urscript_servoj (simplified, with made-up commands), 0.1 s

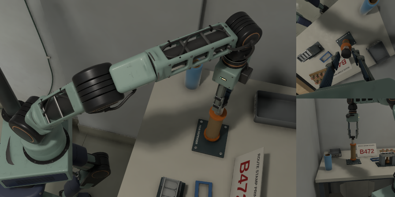R joints -146 -38 -120 68 -33 91 60, 578 -15 243, 0 0 -100, 66 75 0, 46. Torso joints 295. Base. Camera 294 -575 1116, 7 56 -83, 99 -12 -1
servoj([-2.5402, -0.6697, -2.0946, 1.1863, -0.5687, 1.5819, 1.0497])
rq_move(171)
set_torso([0.295])
set_base([0.000, 0.000, 0.0000])

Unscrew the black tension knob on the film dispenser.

servoj([-2.5423, -0.6641, -2.1032, 1.1902, -0.5617, 1.5744, 1.5284])
